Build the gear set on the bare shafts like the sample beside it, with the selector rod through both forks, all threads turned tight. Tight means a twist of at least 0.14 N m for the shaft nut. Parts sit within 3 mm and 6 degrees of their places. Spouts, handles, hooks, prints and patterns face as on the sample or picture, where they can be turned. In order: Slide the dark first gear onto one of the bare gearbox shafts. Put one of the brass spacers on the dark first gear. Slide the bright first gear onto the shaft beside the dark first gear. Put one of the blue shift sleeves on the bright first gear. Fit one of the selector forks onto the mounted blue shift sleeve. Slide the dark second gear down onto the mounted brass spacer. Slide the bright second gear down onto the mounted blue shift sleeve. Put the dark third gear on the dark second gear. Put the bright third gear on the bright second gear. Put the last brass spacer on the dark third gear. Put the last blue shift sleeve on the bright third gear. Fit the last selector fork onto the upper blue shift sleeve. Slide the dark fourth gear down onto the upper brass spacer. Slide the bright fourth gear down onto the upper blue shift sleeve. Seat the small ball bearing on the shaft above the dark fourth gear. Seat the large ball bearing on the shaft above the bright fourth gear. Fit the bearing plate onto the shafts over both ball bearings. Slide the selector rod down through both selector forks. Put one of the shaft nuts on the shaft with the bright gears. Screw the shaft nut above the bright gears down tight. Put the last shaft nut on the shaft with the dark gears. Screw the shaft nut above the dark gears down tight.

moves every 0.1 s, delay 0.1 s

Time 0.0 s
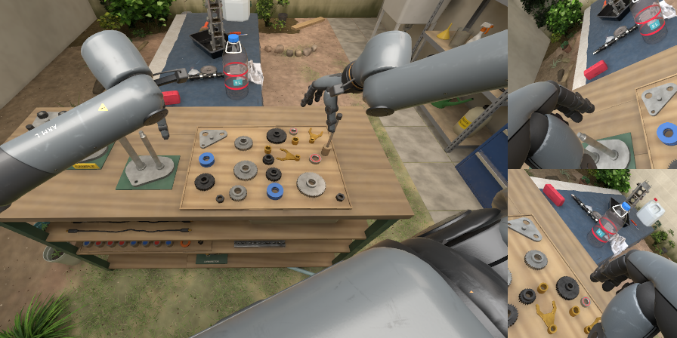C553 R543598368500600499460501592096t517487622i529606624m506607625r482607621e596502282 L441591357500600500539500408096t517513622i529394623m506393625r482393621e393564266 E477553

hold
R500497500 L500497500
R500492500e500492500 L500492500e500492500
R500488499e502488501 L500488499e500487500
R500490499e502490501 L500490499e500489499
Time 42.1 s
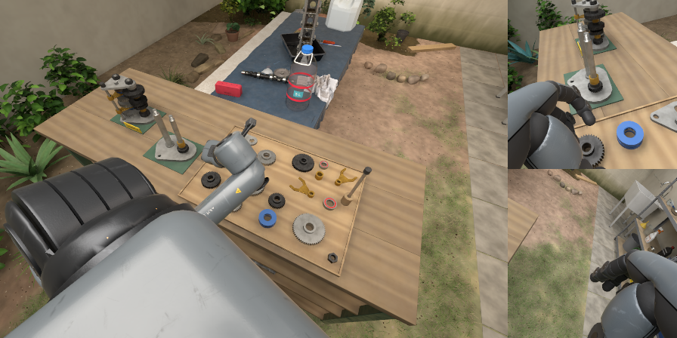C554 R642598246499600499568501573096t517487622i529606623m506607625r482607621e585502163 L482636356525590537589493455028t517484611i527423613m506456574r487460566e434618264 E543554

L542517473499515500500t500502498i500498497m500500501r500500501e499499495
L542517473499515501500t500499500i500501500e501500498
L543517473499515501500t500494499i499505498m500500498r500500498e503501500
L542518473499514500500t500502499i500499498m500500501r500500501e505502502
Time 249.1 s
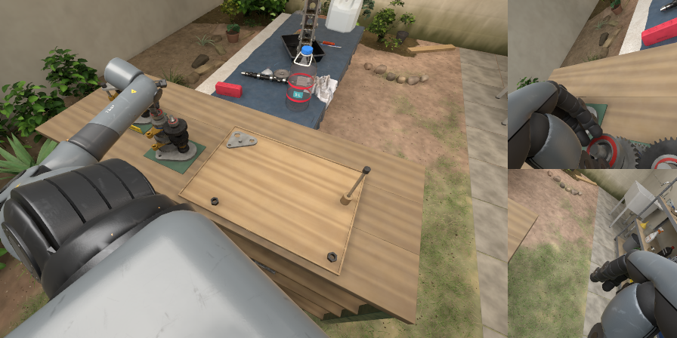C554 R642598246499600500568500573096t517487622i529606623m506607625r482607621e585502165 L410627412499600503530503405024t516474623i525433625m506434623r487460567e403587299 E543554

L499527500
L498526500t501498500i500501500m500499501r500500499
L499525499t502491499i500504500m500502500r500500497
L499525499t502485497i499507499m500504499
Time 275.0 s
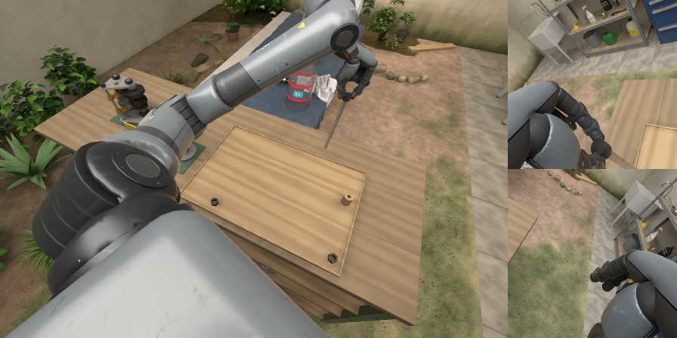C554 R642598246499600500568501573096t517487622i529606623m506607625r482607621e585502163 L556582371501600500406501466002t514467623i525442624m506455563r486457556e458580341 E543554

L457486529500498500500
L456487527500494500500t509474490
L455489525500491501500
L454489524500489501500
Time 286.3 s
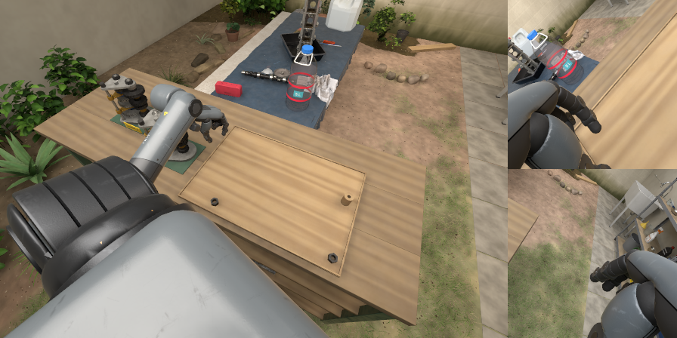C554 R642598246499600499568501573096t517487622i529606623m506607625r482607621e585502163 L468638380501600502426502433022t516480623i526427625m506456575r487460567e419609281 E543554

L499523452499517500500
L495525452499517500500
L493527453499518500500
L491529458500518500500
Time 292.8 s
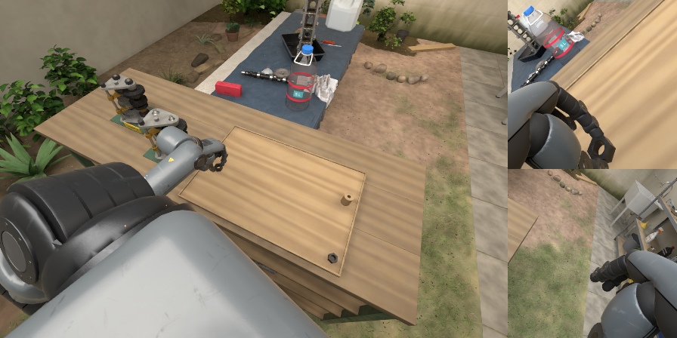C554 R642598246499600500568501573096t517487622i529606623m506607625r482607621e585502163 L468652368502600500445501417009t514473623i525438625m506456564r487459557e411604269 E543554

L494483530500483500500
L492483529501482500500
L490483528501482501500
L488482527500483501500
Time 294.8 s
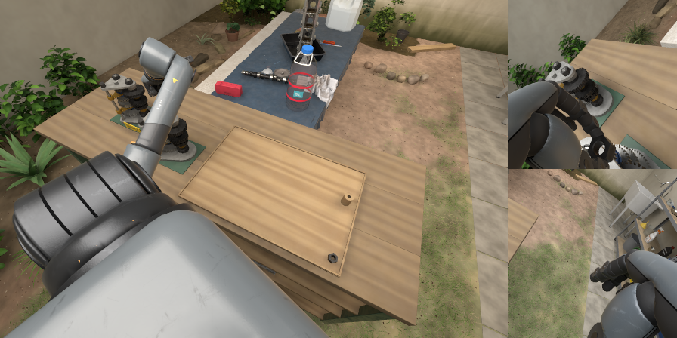C554 R642598246499600500568501573096t517487622i529606623m506607625r482607621e585502163 L421618411499600501571501429010t515473624i525438625m506455564r487458557e429605309 E543554

L473504497500489501500
L480507497500494501500
L490505498
L497502499
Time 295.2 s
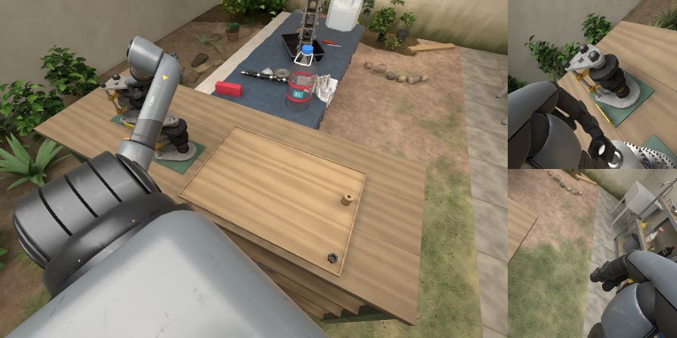C554 R642598246499600500568501573096t517487622i529606623m506607625r482607621e585502163 L409619410499600501582501443010t515473624i525438625m506455564r487458557e428603310 E543554

L500500500t506483495r500499500
hold
hold
hold
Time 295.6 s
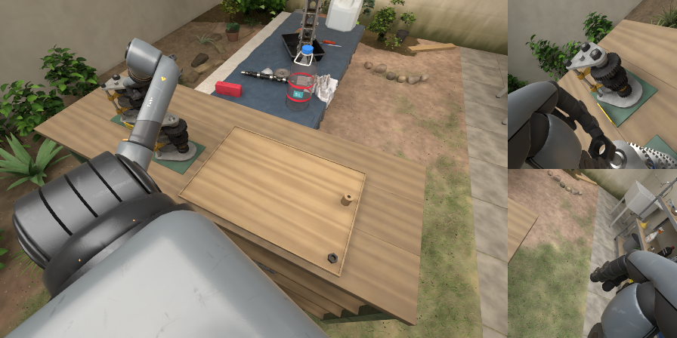C554 R642598246499600500568501573096t517487622i529606623m506607625r482607621e585502163 L409619410499600501582501443010t517473624i525438625m506455564r486457557e427603310 E543554

L499506499
L498512498t503483495
L499514498500500499500
L500513499
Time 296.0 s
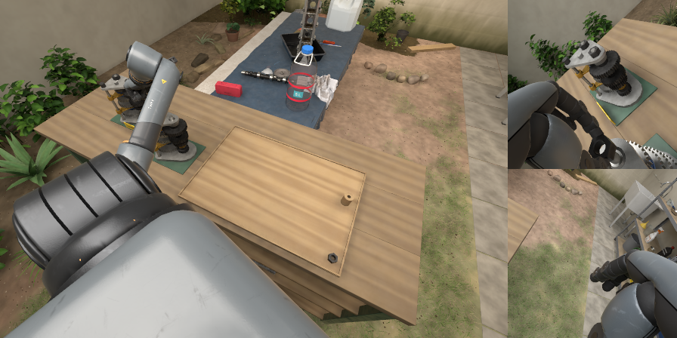C554 R642598246499600500568501573096t517487622i529606623m506607625r482607621e585502163 L408622410499600501582502442010t517474624i525438625m506455564r486457557e427604309 E543554

L500510500
L500506500
L500503500
hold
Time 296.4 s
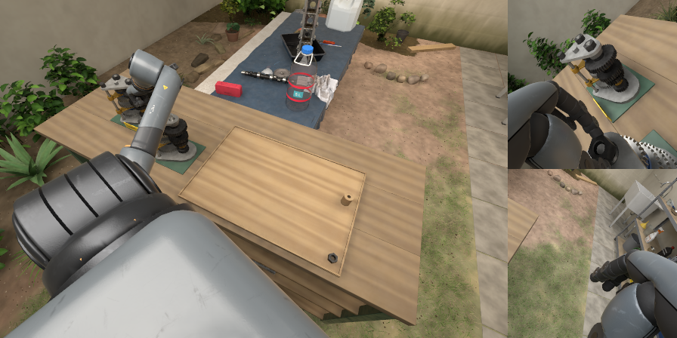C554 R642598246499600500568501573096t517487622i529606623m506607625r482607621e585502163 L408626410500600501582501442011t517474623i525438625m506455564r486457557e428605308 E543554

hold
L500502501500508500500
L499502501500518500500
L499502502500533500500
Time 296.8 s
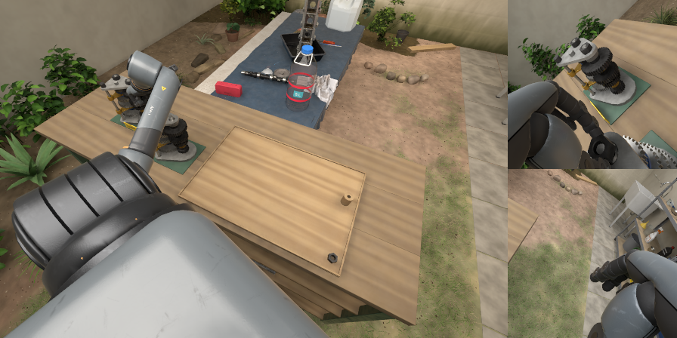C554 R642598246499600500568501573096t517487622i529606623m506607625r482607621e585502163 L408626410499600501576501436010t517474623i525438625m506455564r486457557e427605307 E543554

L499502503500548500500
L499502504500554499500
L500502504500555499500t503483496
L501502503500555499500
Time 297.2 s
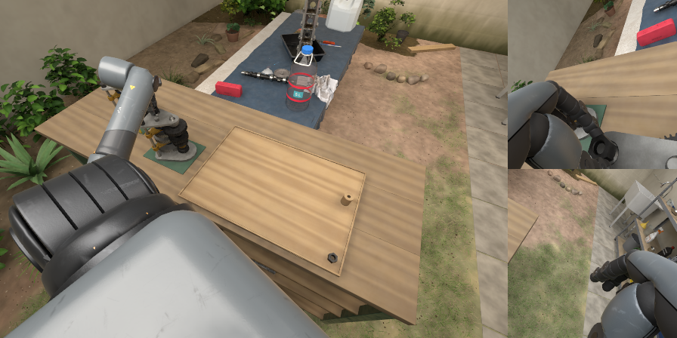C554 R642598246499600500568501573096t517487622i529606623m506607625r482607621e585502163 L408626411500600501516501401011t517474623i525438625m506455564r486457557e417602300 E543554

L501502503500555499500
L502502503500555499500
L503502503500554499500
L502502502501545499500
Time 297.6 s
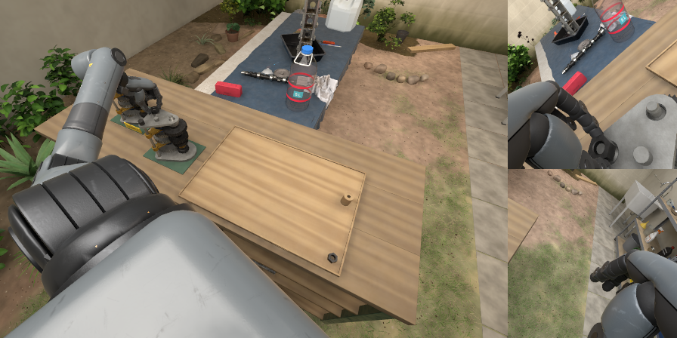C554 R642598246499600500568501573096t517487622i529606623m506607625r482607621e585502163 L409626412500600500438500422011t517474624i525438625m506455564r486457557e410589307 E543554

L502502502500533499500t502487497i499512496
L502501501500521499500t500495499i500504499
L500501501500510499500t499500500i500499500
L499502501500497500500t500501500i500498500
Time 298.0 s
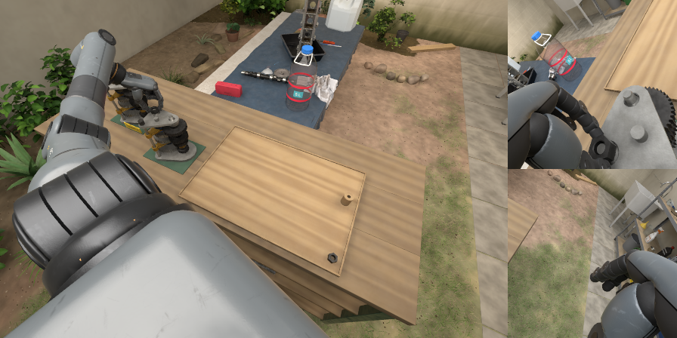C554 R642598246499600500568501573096t517487622i529606623m506607625r482607621e585502163 L410626412502600501410502455012t517475624i525438625m506455564r486457557e415578321 E543554

L499502500500484500500t500501500i500498500
L498501499500468500500t500502500i500498500
L497500498500455501500t500504500i500494500m500500502r500501502
L497498497500448501500m500501506r500501505e490530456
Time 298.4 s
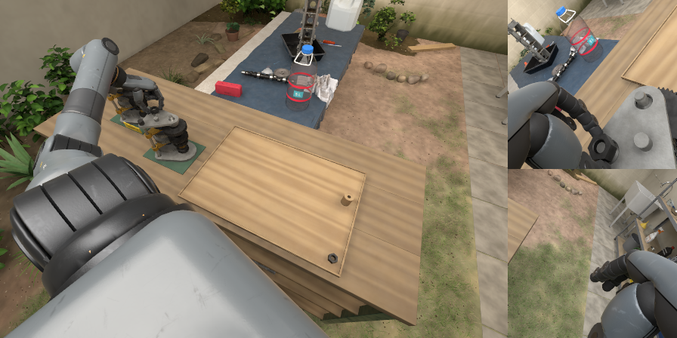C554 R642598245499600499568501573096t517487622i529606623m506607625r482607621e585502163 L409627412501600500431501427015t516477624i525435625m506455564r486457557e412583313 E543554

L498498497501446500500t500501500i500496500m500502507r500503507
L500500498501445500500m500501507r500502507
L500500498500446501500m500500505
L500501498500445501500m500499504r500500503e525522504
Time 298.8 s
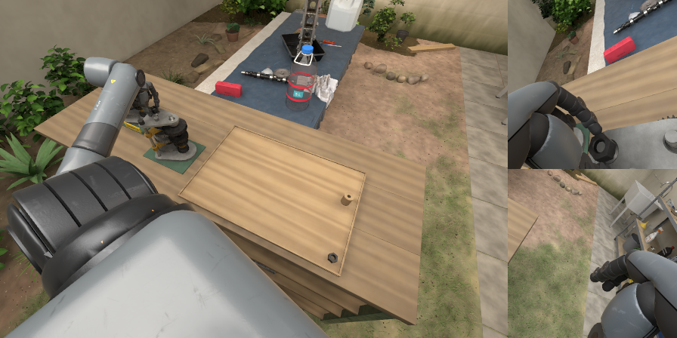C554 R642598246499600500568501573096t517487622i529606623m506607625r482607621e585501163 L408626411501600501506501400019t516479624i526430625m506457572r487460564e410595299 E543554

L501501498500447501500t501496500i500502500
L502500498500454501500t500494500i499505500
L502500498500465501500t500499500
L501500499499478501500i499505500
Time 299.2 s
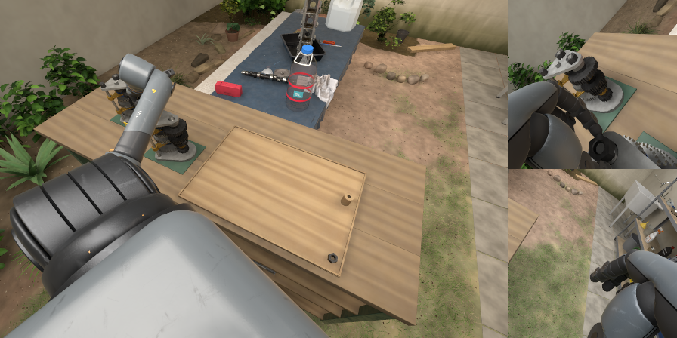C554 R642598246499600500568501573096t517487622i529606623m506607625r482607621e585502163 L408626410500600502571502430015t516477624i525433625m506456575r487460566e421603303 E543554

L500501500499489501500t501498500
L499501501499502501500t501493499i500504499
L499500501499515500500t501487497i499509497m500500497r500500498
L499500501500532499500t502482495i499514495r500500497e479495483
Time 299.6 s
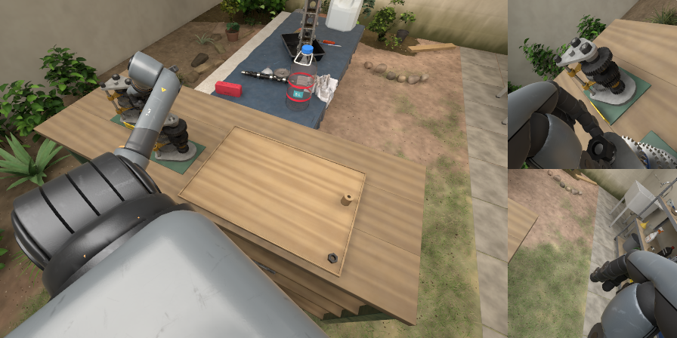C554 R642598246499600500568501573096t517487622i529606623m506607625r482607621e585502163 L408627410499600501574501433012t517475624i525437625m506456574r487460566e423603305 E543554

L498500502500546499500m500500497
L498499503500553500500t502483496i499514495m500500497r500500497
L499499504500556500500t502484496m500500497r500500497
L499499504500555499500m500500497
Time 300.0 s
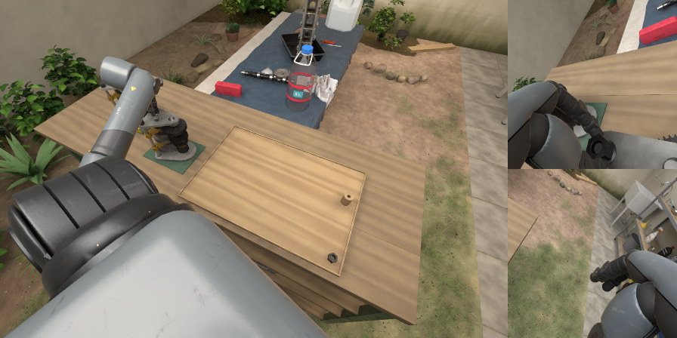C554 R642598246499600500568501573096t517487622i529606623m506607625r482607621e585502163 L408627411500600501519501402010t516474623i525438624m506456570r487460563e414599299 E543554

L500500504500555498500m500500497r500500497
L501500503501556499500
L501500503501555499500m500500497r500499497
L501499503501546498500
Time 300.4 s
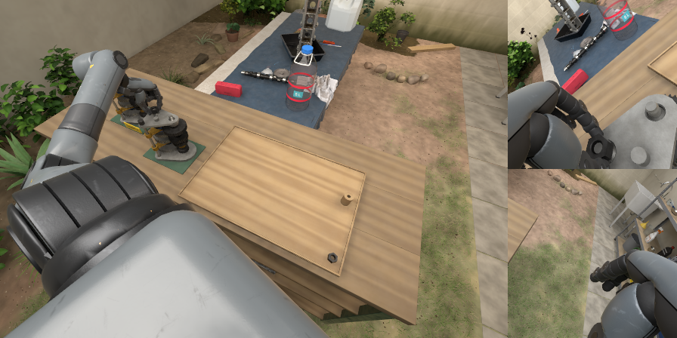C554 R642598246499600500568501573096t517487622i529606623m506607625r482607621e585502164 L409627412500600500439500421010t516474623i525438624m506456567r487460559e408588305 E543554

L501499503500534499500t502487497i499511496m500500498
L501499502500523500500t501495499i500504499m500500501r500500501
L500499502501512499500t499500500i500499500r500501501
L500499502501499499500t499501500i500499500
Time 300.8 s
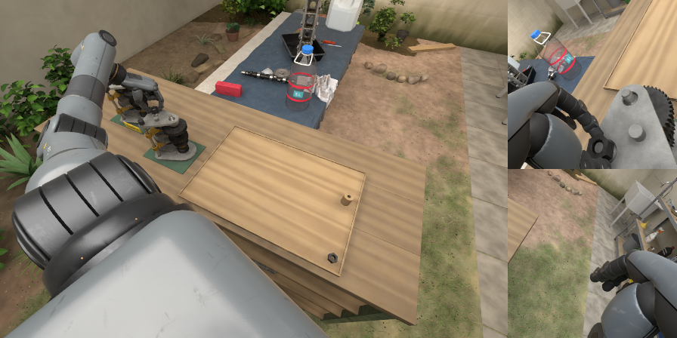C554 R642598246499600500568501573096t517487622i529606623m506607625r482607621e585502163 L410627412501600500411501455011t517475624i525437625m506456566r487459558e414577321 E543554

L499499501500486500500t499501500i500498500
L498500499499470501500t499501500i500498500
L497500498500456501500t500503500i500496500
L497499497501449500500e487528455
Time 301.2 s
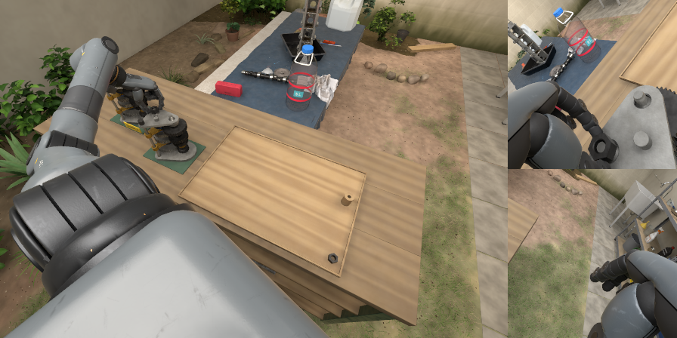C554 R642598245499600499568501573096t517487622i529606623m506607625r482607621e585502163 L409627412500600500436500423015t516477624i525434625m506456566r487460559e408584308 E543554

L498498497501447500500t500502500
L499500498501447500500i500498500m500500502r500500502
L500501498500446500500m500500505r500500505
L501501498500445501500t500499500i500498500m500500506r500500506
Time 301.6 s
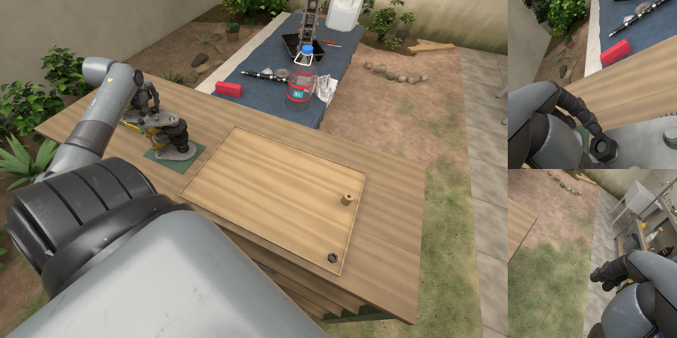C554 R642598246499600500568501573096t517487622i529606623m506607625r482607621e585502163 L408626411501600501501501400019t516479624i526431625m506456567r487460560e408592298 E543554

L501501498500445501500t501497500i500500501m500500506r500500506
L501500498500453501500t501494500i500504500m500500504
L501500498499463501500t501497500
L501501499499475501500t501499500i500506500
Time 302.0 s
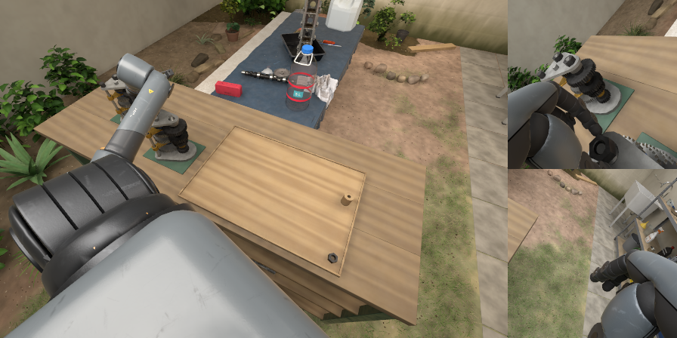C554 R642598246499600500568501573096t517487622i529606623m506607625r482607621e585501163 L408626410500600502569502428016t516477624i525432625m506456574r487460567e416600301 E543554

L500501500499487501500i500504500
L500501500499500501500t500498499i500502500
L499501501499511500500t500493499i500503499r500500499
L499501501499527499500t501487497i500508497m500500497r500500497
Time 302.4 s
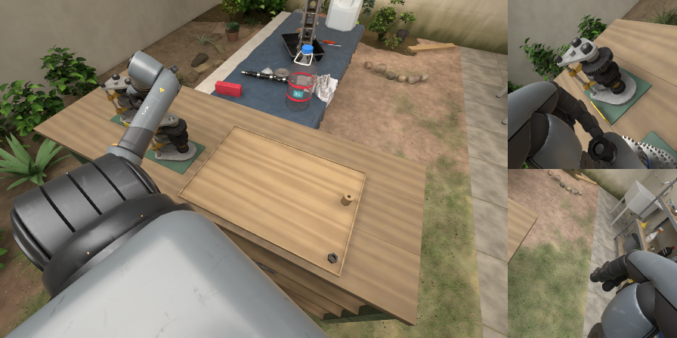C554 R642598245499600499568501573096t517487622i529606623m506607625r482607621e585501163 L408627410499600501578502437014t517477624i525436625m506456575r487460567e421601305 E543554

L499500502500544499500t501482496i499513495
L498500503500553499500m500500497r500500497
L498499503500555500500i499514495m500500497r500500497
L499499503501555499500t503484496m500500497r500500497
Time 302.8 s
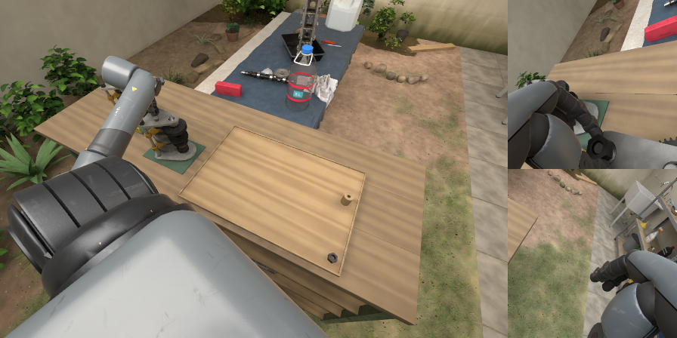C554 R642598246499600500568501573096t517487622i529606623m506607625r482607621e585502163 L408627411500600500522500403011t516474623i525437624m506456571r487460563e412597299 E543554

L500500504501553499500m500500497r500500497
L500500503500553499500m500500497r500500497
L501500503500554499500
L502499503501549498500m500500497r500499498
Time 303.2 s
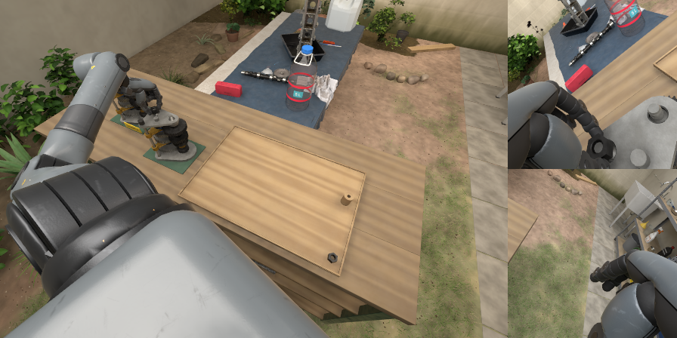C554 R642598246499600500568501573096t517487622i529606623m506607625r482607621e585502164 L409627412500600500444500417010t517474623i525437624m506456568r487460559e406586304 E543554

L502499503501538499500t502485497i499513496m500500497r500499498
L501499502500526499500t501493498i500506498m500500499r500500499
L501498502500515499500t499500500i500499500m500500502r500501501
L501499501500508500500t499501500
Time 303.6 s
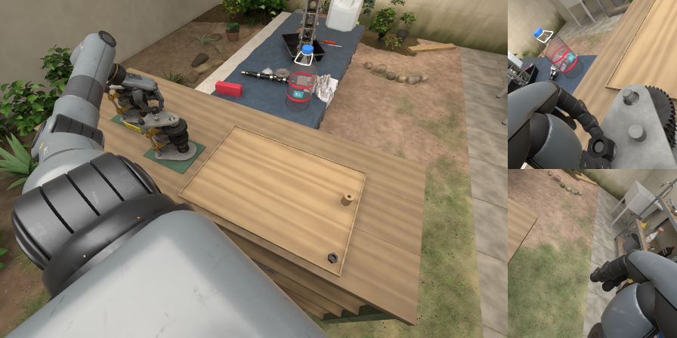C554 R642598246499600500568501573096t517487622i529606623m506607625r482607621e585502163 L410627412502600500411502454011t517474623i525436624m506456565r487459558e413577320 E543554

L500499501t499501500i500499500
Lt500501500i500498500
Lt500503500i500497500
hold
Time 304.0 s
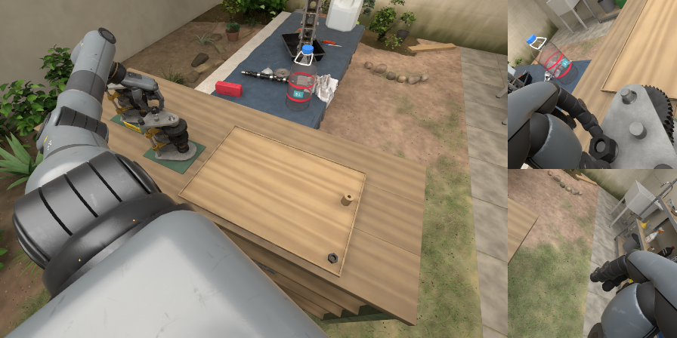C554 R642598246499600500568501573096t517487622i529606623m506607625r482607621e585502163 L410627412502600500409501458015t516477624i525434624m506456567r487460559e415575323 E543554

Li500498500r500500501
L500500500500498500500t500500499i500498500m500500504r500500504
L500500500500492500500t500499500i500498500m500500505r500500505
L499501499500482500500i500498500m500500505r500500505
